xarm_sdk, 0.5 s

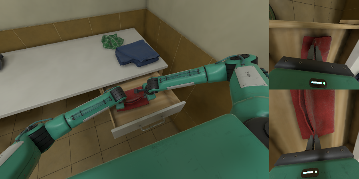R 560 -267 734, 36 2 -93, 93 5 36, 4. L 563 -74 736, 35 -2 -94, 93 -7 35, 5. Base. Head -20 52. Camera 127 -28 1426, 58 -21 -79, -34 -94 0
right.set_servo_cartesian([560.2, -267.3, 733.9, 159.1, -0.1, 92.9])
right.set_gripper_position(35)
left.set_servo_cartesian([562.6, -73.7, 735.5, 159.2, -0.2, 85.7])
left.set_gripper_position(37)
base.move(0.0, 0.0, 0.0)
head.move(-20.1, 51.5)

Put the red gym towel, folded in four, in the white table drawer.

right.set_servo_cartesian([538.3, -267.3, 701.1, 156.3, -0.3, 92.9])
right.set_gripper_position(31)
left.set_servo_cartesian([543.7, -74.2, 702.0, 156.2, -0.4, 85.8])
left.set_gripper_position(36)
base.move(0.1, 0.0, 0.0)
head.move(-20.0, 51.5)
